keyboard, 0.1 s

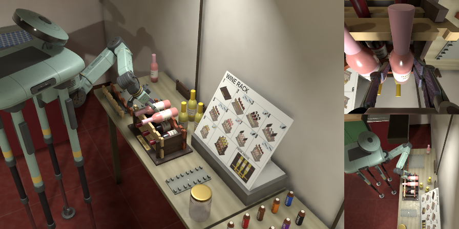R -84 1082 1495, 50 82 28, -49 0 87, 59. Base. Camera 1238, 1 60 80, 100 -1 0

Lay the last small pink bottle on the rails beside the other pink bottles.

> a2 r14 s1 z14
